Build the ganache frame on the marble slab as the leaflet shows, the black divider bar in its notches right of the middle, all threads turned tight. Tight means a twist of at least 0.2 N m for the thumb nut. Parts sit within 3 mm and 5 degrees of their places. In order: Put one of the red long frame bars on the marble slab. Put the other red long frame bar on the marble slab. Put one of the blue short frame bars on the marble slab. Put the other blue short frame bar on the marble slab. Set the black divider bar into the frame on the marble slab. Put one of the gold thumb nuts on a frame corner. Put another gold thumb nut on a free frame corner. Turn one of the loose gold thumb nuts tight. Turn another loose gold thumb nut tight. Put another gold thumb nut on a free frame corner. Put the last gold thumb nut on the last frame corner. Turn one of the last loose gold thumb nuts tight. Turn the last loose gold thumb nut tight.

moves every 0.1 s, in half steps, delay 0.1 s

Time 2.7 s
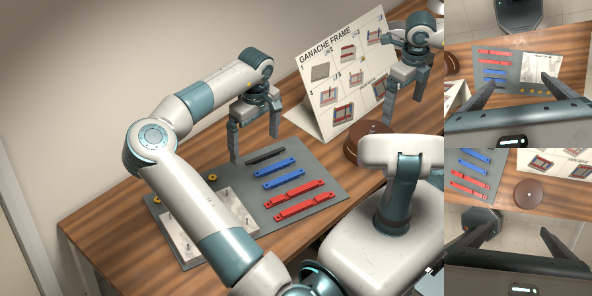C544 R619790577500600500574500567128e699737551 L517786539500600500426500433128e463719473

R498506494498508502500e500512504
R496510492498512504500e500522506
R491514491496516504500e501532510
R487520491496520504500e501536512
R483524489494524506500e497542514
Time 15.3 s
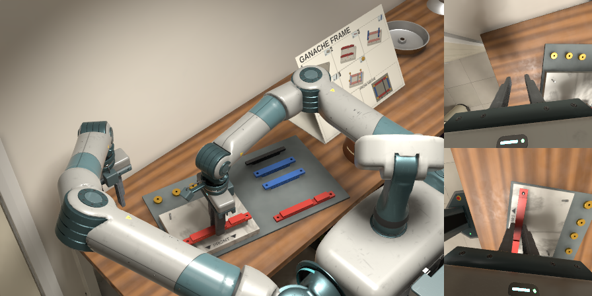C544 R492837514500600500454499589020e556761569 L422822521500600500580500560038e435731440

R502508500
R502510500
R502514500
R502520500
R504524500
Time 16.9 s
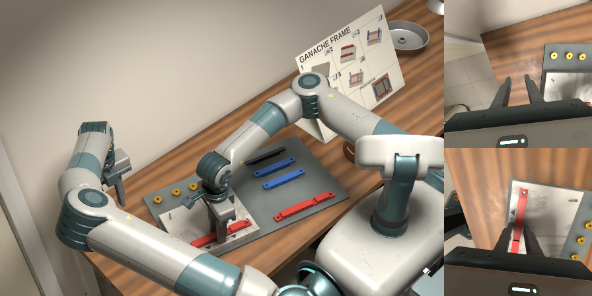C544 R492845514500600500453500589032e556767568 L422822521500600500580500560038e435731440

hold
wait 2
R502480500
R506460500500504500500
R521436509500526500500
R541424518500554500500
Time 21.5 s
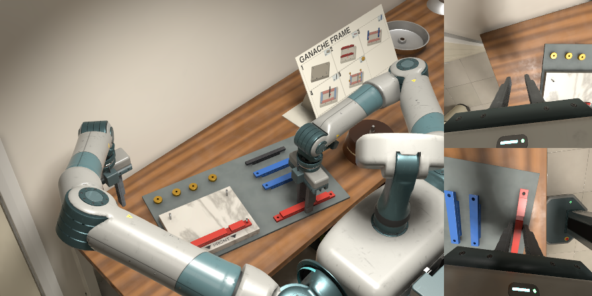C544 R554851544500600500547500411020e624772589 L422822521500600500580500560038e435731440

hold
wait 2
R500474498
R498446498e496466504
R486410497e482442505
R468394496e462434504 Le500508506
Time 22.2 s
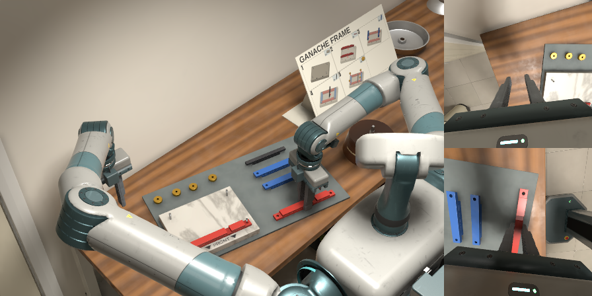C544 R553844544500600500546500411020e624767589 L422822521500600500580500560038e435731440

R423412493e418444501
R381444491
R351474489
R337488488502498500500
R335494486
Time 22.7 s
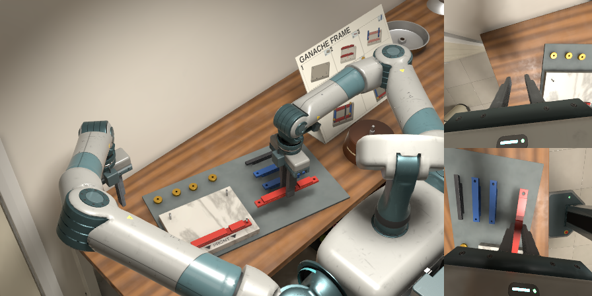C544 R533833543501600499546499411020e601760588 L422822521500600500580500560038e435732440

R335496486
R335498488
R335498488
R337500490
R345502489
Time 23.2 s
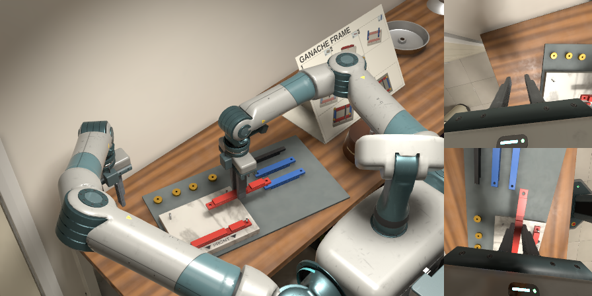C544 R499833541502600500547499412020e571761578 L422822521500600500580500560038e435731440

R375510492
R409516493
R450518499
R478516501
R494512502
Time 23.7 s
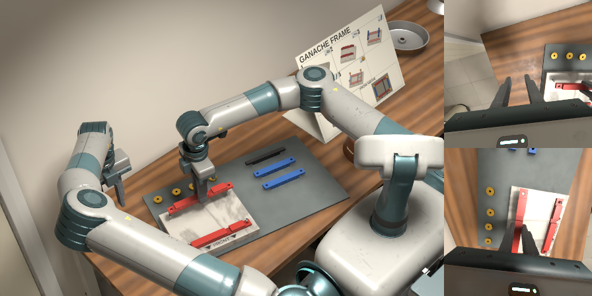C544 R478835540501600500547500412020e557763569 L422822521500600500580500560038e435731440

hold
hold
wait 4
R504498500
R506498502
hold
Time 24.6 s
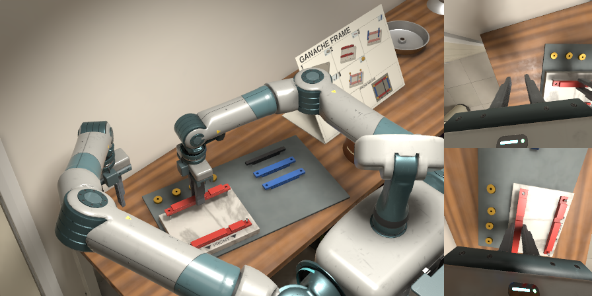C544 R477837540500600500547500412020e557764569 L422822521500600500580500560038e435731440

hold
hold
hold
R502500500
R502504500
R502508500
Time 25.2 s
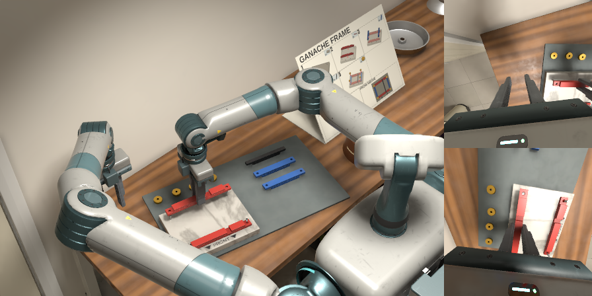C544 R478837540500600500547500412020e557764570 L422822521500600500580500560038e435731440

R502510500
R502514500
R502518500
R502524500
R502524500
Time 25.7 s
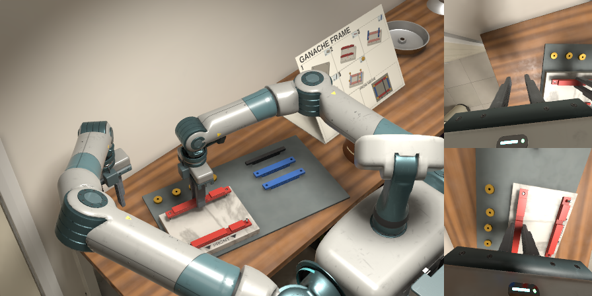C544 R478841540500600500547500412020e557766569 L422822521500600500580500560038e435731440

R504524500
R504518500
R504512500
R502504500
hold
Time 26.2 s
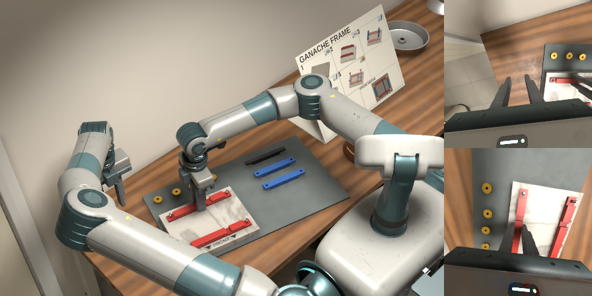C544 R478845540500600500547500412020e557769569 L422822521500600500580500560038e435731440

hold
R502500500500500500512
hold
hold
hold
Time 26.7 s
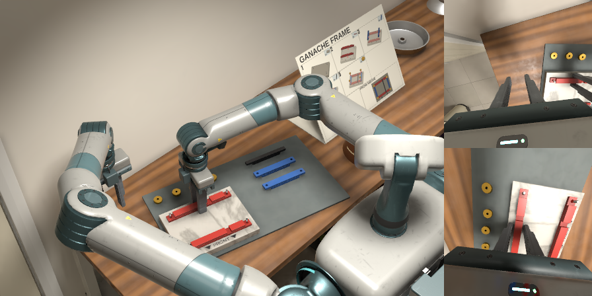C544 R478845540500600500547500412032e557769569 L422822521500600500580500560038e435732440

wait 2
R504480500
R506460502e496474500
R527436510
R551426521
R589440541
R619464553
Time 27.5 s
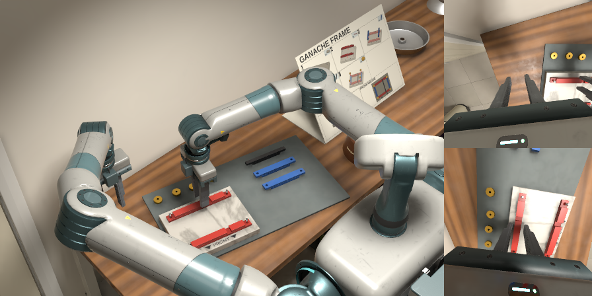C544 R482836542499600500547501412032e564762574 L422822521500600500580500560038e435731440

R638486564
R646494567
R648498567
R650498565
R650500565e651496537
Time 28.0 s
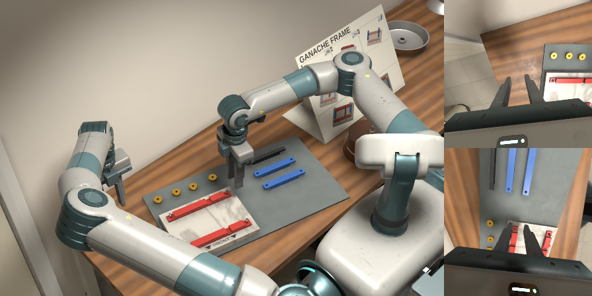C544 R513833557499600500547501412032e593761586 L422822521500600500580500560038e435731440

R646504565
R634522560
R615542551
R580558533
R545558517
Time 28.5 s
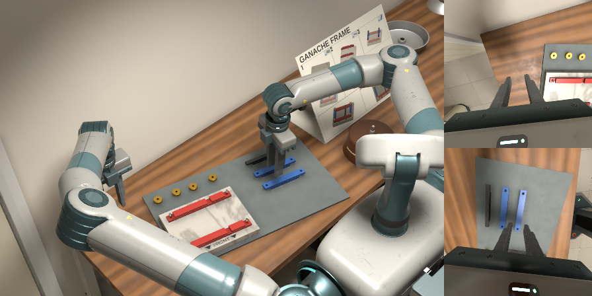C544 R537837567499600500547500412032e621763590 L422822521500600500580500560038e435731440

R518544505
hold
hold
hold
hold
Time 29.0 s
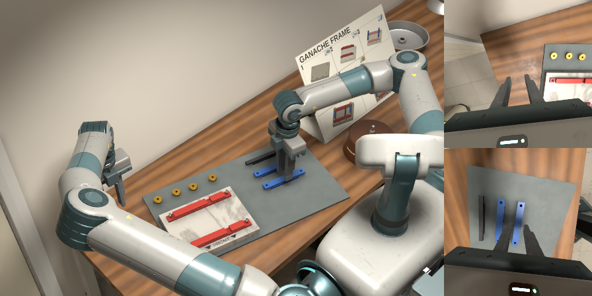C544 R540844569500600500547500412032e623766590 L422822521500600500580500560038e435731440

hold
hold
R498498496
hold
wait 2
R500498498
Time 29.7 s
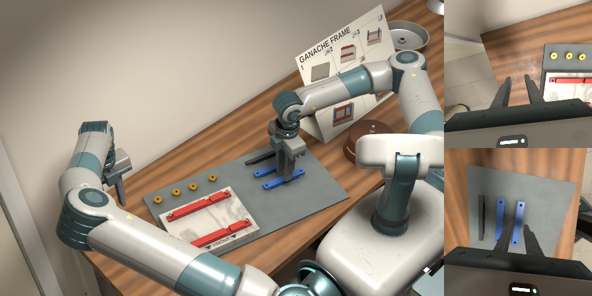C544 R540844569500600500547500412032e622766590 L422822521500600500580500560038e435731440

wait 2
R500514500
R500528500
R500538500
R502534498500502500500
R502524498
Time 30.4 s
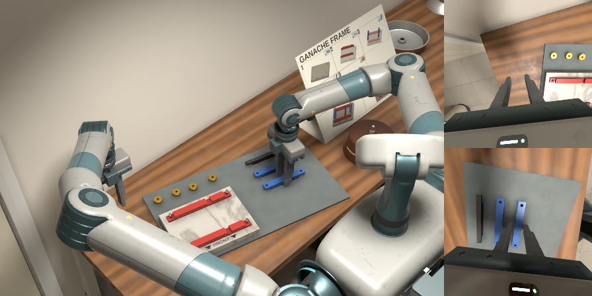C544 R540849569500600500547500412032e622769589 L422822521500600500580500560038e435731440

hold
hold
R502500498500500500468
hold
hold
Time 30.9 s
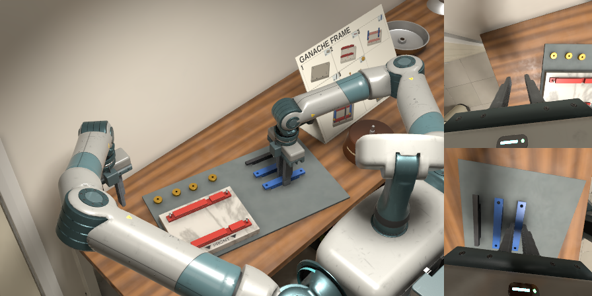C544 R540851569500600500546500411019e622770589 L422822521500600500580500560038e435731440

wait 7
R502474498
R500446498e496468502
R494412492500510500500
R483396481500524500500
R457414458500554500500
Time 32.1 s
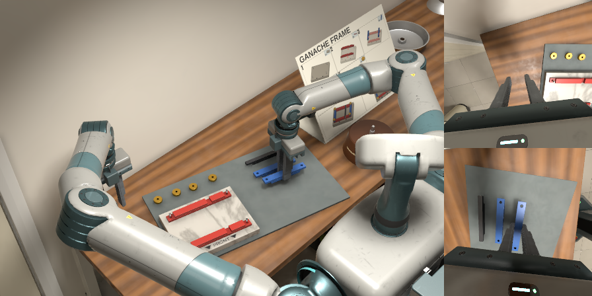C544 R539840568500600500542500409019e621764590 L422822521500600500580500560038e435732440

R434444438500582500500
R415474423500606498500
R407488415500616500500e373496484
R404494412502622500500
R406496409502624502500
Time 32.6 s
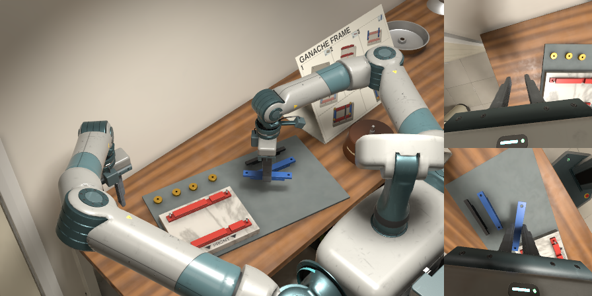C544 R523833554501600500474500403019e600761588 L422822521500600500580500560038e435731440

R408498411500620502500
R413502417500614502500
R430512434500592502500
R449522451500568500500
R472524472500540502500
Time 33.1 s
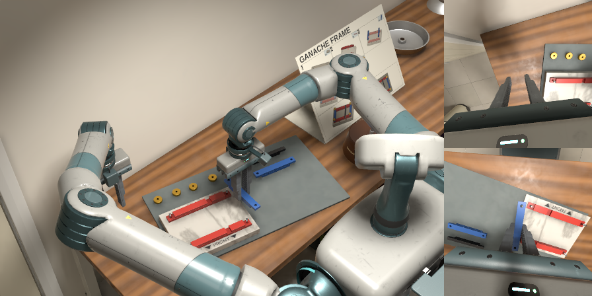C544 R505835538501600500414501448019e579763582 L422822521500600500580500560038e435731440

R489520487
R498512494
R502508498500502500500
Re496498498
hold
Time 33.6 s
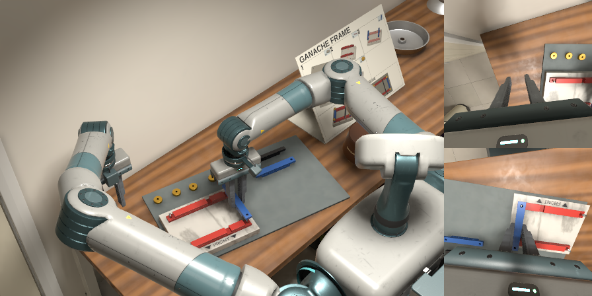C544 R504838537500600500412500453019e577765581 L422822521500600500580500560038e435731440

hold
R502496498
hold
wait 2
R502504500
R502510502500502500500
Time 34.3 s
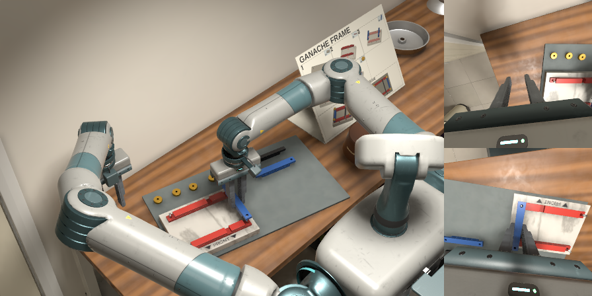C544 R504838537500600500412500453019e577765581 L422822521500600500580500560038e435731440

R502514502
R502512500
R502514500
R502514500
R502514500
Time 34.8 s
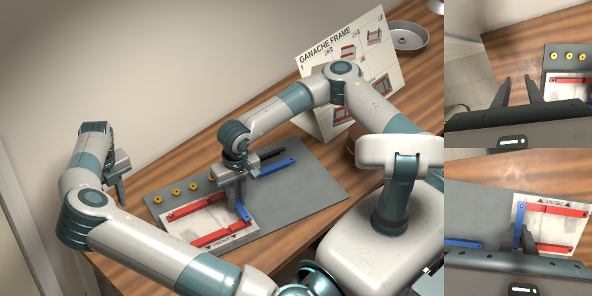C544 R504841538500600500411500454019e577767581 L422822521500600500580500560038e435731440

R502512500
R502514498
R502514498
R502512498
hold
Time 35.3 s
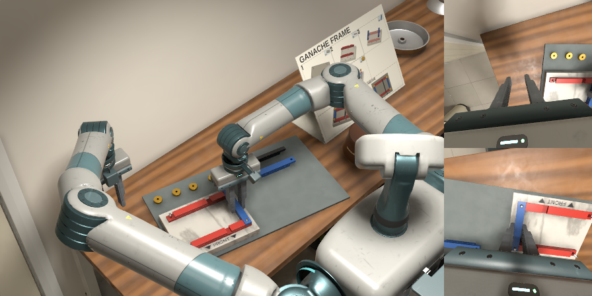C544 R504845538500600500411500454019e577769580 L422822521500600500580500560038e435731440

R502500500500500502500
hold
hold
hold
R502500500500500500513
hold
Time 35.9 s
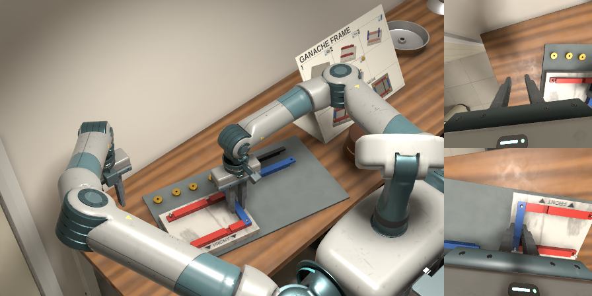C544 R504845538500600500411500454019e577769581 L422822521500600500580500560038e435731440

hold
hold
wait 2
R502482498
R504462502500496500500
R513438519500480500500
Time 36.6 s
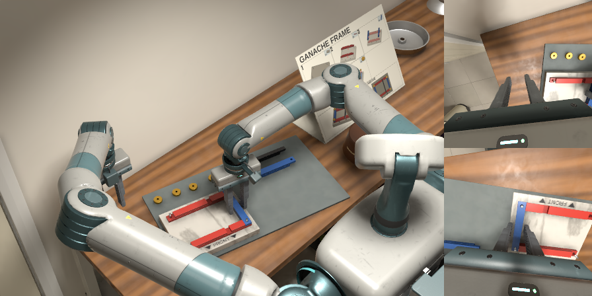C544 R504844538500600500411500454032e577768581 L422822521500600500580500560038e435731440

R528426540500458500500
R548440569500428500500
R564464590500406500500
R572486604500392500500
R577494610500388500500
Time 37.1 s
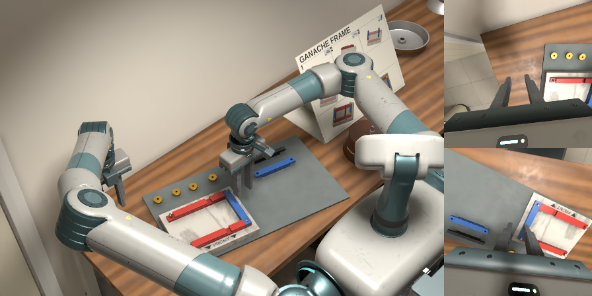C544 R514833551500600500444500417032e591762586 L422822521500600500580500560038e435731440

R577496610500386500500e600490522
R575498608502386500500
R572502604502388500500
R568522596502394500500
R561544586500406500500
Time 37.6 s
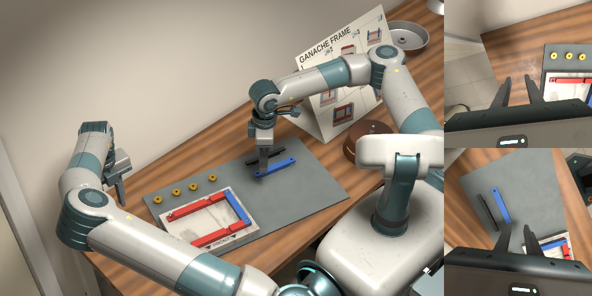C544 R527833571499600500512500401032e612761589 L422822521500600500580500560038e435732440

R544558559500436498500
R524558533500464498500
R509542511
hold
hold
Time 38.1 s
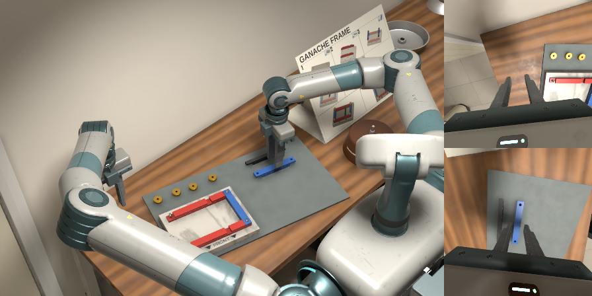C544 R534843581500600499547499411032e618766590 L422822521500600500580500560038e435732440

hold
hold
R500514498502500502500
R500530498
R500538498
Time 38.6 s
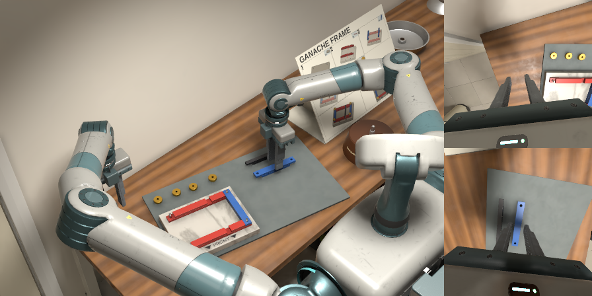C544 R534847581500600500547500412032e618767589 L422822521500600500580500560038e435732440

R500534498
R500522498
hold
hold
R502500498500500500468
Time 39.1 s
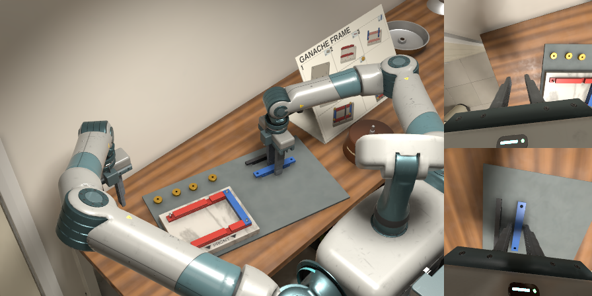C544 R534851581500600500547500412030e618770589 L422822521500600500580500560038e435732440

R502498498
hold
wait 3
R500474498
R500446498500502500500
R491412491500506500500e490452503
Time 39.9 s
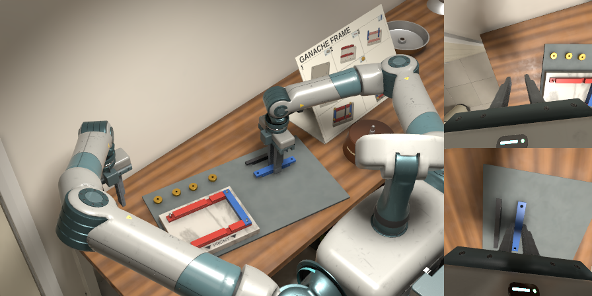C544 R534848581500600500547500412019e618768589 L422822521500600500580500560038e435732440

R481398479500514500500
R451414451500532500500
R423442422500550498500
R400472402500564498500
R389486394500572500500
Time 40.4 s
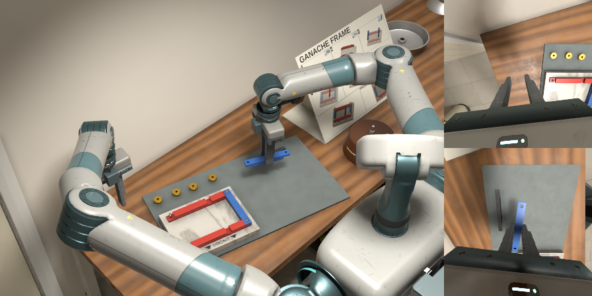C544 R520833569501600500519500402019e606761589 L422822521500600500580500560038e435732440

R387494391500574502500
R389496388500574502500
R389498388500574502500e365504454
R389498388500574502500e364498446
R389498391500576502500
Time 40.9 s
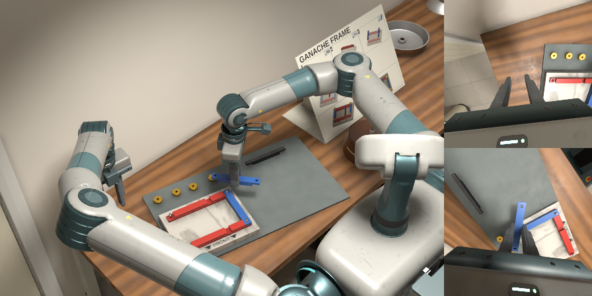C544 R499833549500600500472500404019e578761581 L422822521500600500580500560038e435731440

R389498391500576502500
R389496391500576502500
R389496391500574502500
R393500392500572502500
R400504400500566502500
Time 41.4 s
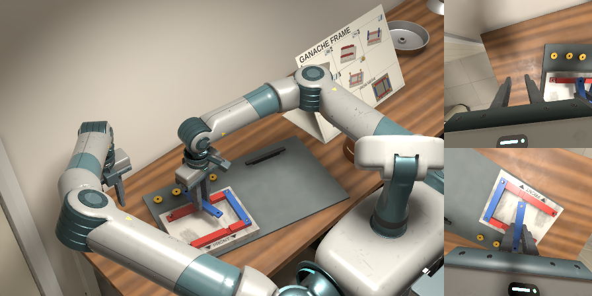C544 R476833527500600500427500432019e552761565 L422822521500600500580500560038e435732439

R423514423500552502500
R447522447500538502500
R472524472
R489520489
R498512496
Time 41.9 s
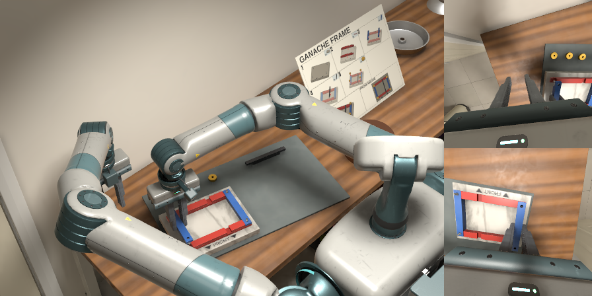C544 R464837516500600500412500453019e540764555 L422822521500600500580500560038e435732440

R502506498
hold
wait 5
R504496502
hold
hold
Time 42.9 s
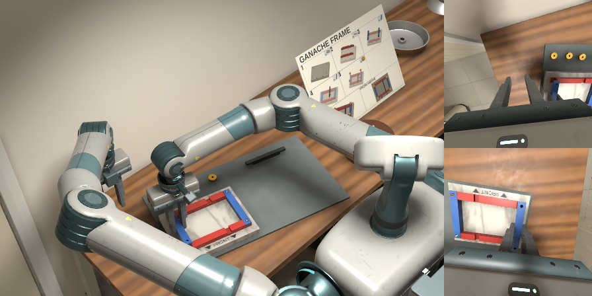C544 R464838516500600500412500453019e540765555 L422822521500600500580500560038e435732440

hold
R504504502500502500500
R504510502
R504514502
R502512500
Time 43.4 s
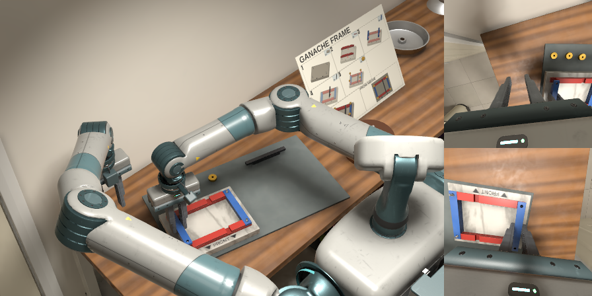C544 R465840517500600500411500454019e541766555 L422822521500600500580500560038e435732440

R502512500
R502514500
R502514500
R502512500
R504512500
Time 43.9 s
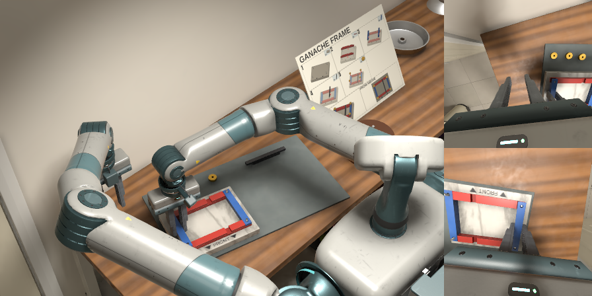C544 R464843517500600500411500454019e540768555 L422822521500600500580500560038e435732440

R504514500
R504512500
hold
hold
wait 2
R502500500500500500513
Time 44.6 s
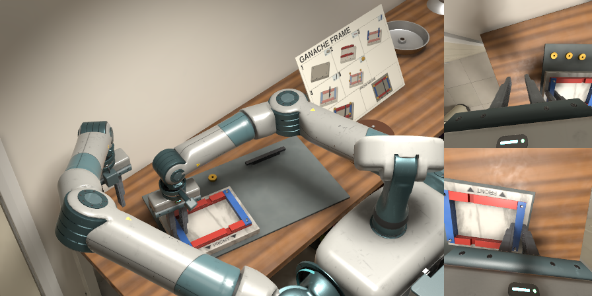C544 R465845517500600500411500454019e541769554 L422822521500600500580500560038e435732440

hold
hold
hold
R504496500
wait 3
R502480500
R506462504500498500492
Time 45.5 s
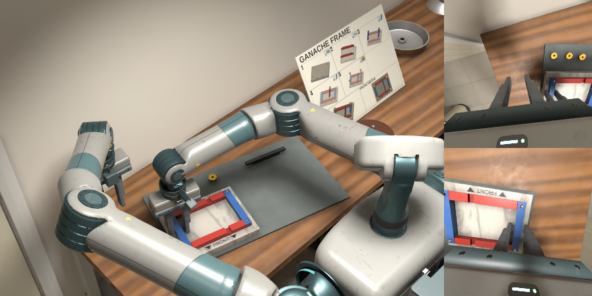C544 R465845517500600500411500454032e541769554 L422822521500600500580500560038e435732440

R519436521500488500500
R539426544500474500500
R565438578500456500500
R586464603500440500500
R601486620500430500500
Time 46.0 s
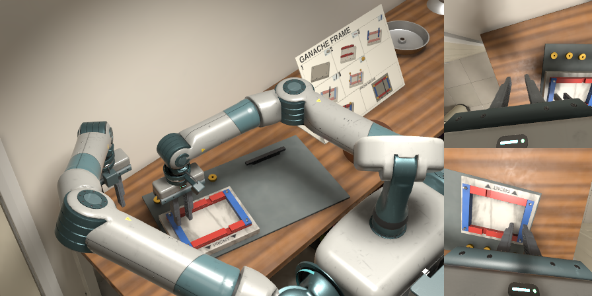C544 R471834525500600500420500440024e550762564 L422822521500600500580500560038e435732440

R606494626500426500500
R608496628500424498500
R608498628500424498500
R608498628500424498500
R608498628500424498500
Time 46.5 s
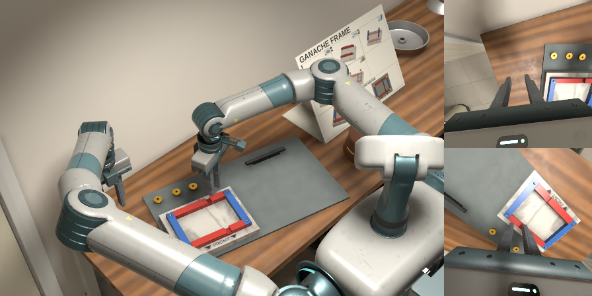C544 R494833553499600500466500406024e575761580 L422822521500600500580500560038e435732439

R608498628500424498500e619494545
R608498626500424498500
R608498628500424500500
R606502626500424500500
R597520616502430500500
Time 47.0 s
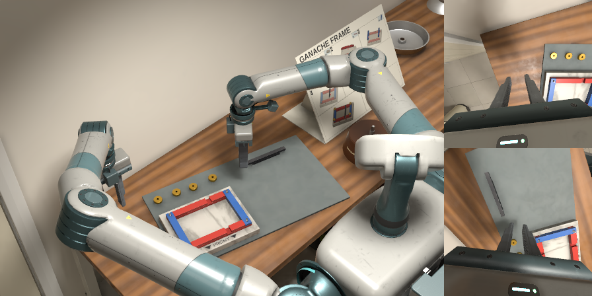C544 R516833579500600500519500402024e601761588 L422822521500600500580500560038e435732440

R584538601502440500500
R558556569502458498500
R534558538
R515544513
R504522504500496500500
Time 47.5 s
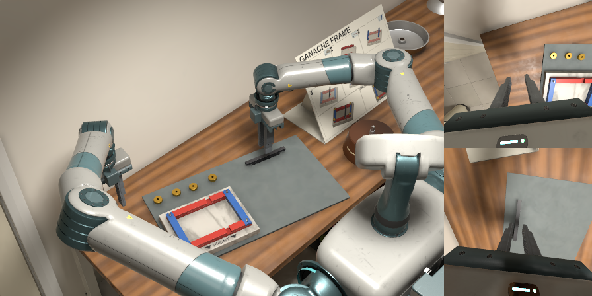C544 R528842593500600500546500411024e612766589 L422822521500600500580500560038e435732440

hold
hold
hold
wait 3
R498498496
hold
